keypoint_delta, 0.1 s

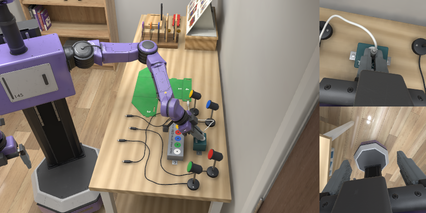R -477 765 494, 0 100 0, -91 0 -42, 94. L 174 942 782, 64 77 -4, -10 3 -99, 11. Base. Camera 1013, 0 70 71, 100 0 0

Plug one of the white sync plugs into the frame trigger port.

R499500500 L499498500499501489501500511 B500500500
